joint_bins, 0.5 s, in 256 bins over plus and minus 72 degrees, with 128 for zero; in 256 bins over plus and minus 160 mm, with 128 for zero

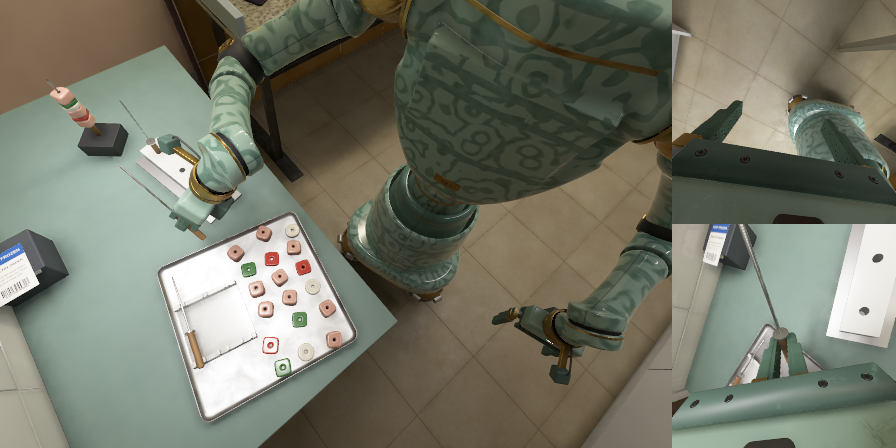R joints 46 49 -36 116 71 -132 -23, 539 -374 870, 43 -42 -80, -89 -33 -31, 11. L joints -9 34 -4 124 71 -120 62, 305 323 674, 0 0 -100, 0 -100 0, 110. Torso joints 247. Base. Camera 606 -28 1413, -37 -19 -91, -54 84 5

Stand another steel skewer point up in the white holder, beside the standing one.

111 154 120 148 91 154 106 0 128 128 128 128 128 128 128 255 128 128 128 128
